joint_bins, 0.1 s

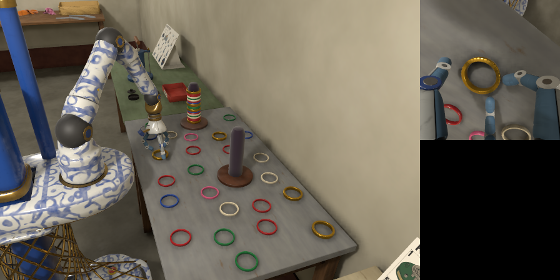R joints -54 43 -10 111 0 33 -48, 366 265 18, 1 -18 -98, -8 98 -18, 81, tips 0 -82 146, 28 16 133, -27 16 133. Torso joints 557. Base. Camera 168 -989 837, 29 80 -52, 95 -33 2

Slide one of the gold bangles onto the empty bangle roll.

128 129 128 128 128 127 128 145 128 128 128 128 128 128 128 128 128 128 128 128 128
